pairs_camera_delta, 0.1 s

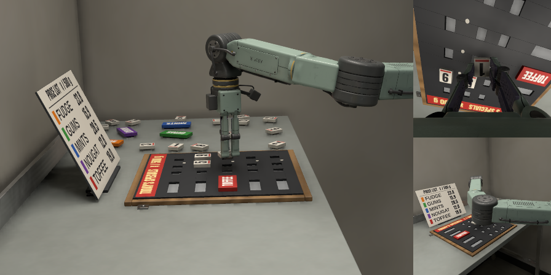R 51 25 1691, 4 97 24, 24 22 -94, 31. Base. Camera 485, -4 -97 -23

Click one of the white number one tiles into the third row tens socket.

position x=-1 y=+17 z=-25 rotation rx=+0.5 ry=+12.1 rz=+2.9 grip=-8
